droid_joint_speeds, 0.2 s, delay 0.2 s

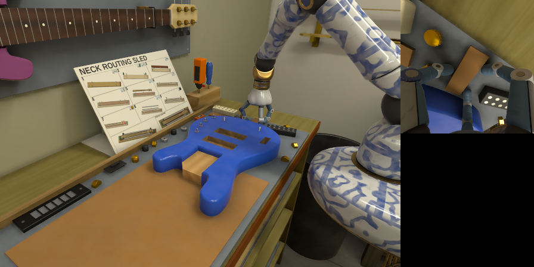R joints -8 43 -38 105 36 45 127, 488 -167 18, 0 -1 -100, -100 -7 0, 57, tips 0 -36 138, 31 18 138, -31 19 138. Torso joints 591. Base. Camera 135 755 459, 50 -74 -45, -82 -57 3

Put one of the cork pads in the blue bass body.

[0.00, 0.01, 0.01, 0.00, 0.01, -0.01, -0.01, 0.68, 0.000, 0.000, 0.000, -0.010, -0.003, 0.003, 0.010, -0.003, -0.002, 0.000, 0.000, 0.000, 0.00]
